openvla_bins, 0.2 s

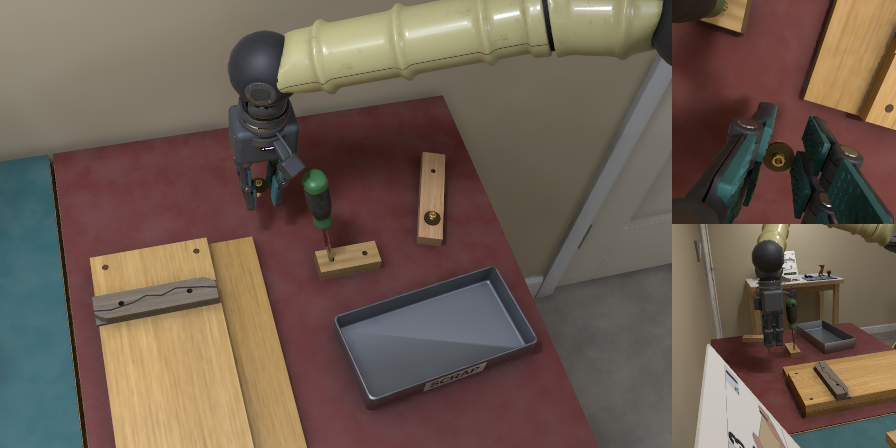R -103 -52 1234, -9 56 82, -96 17 -22, 24. Base. Camera 1099, 8 -57 -82

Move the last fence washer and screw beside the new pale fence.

159 114 141 128 128 128 37 128 128 128
